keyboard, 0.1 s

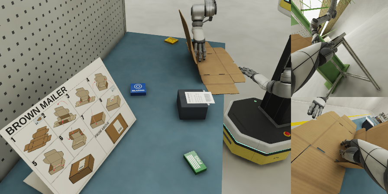R 322 671 1260, -2 99 13, 6 14 -99, 37, tips 26 88 116, 34 136 121, 6 148 126, -22 136 123. L 599 785 1052, -25 85 47, 40 53 -75, 40, tips 30 -105 101, 29 -155 105, 5 -166 110, -19 -156 105. Base. Camera 1540, 0 63 77, 100 0 0

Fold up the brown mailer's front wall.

R> x15 L> a4 r10 s1 k1 x1
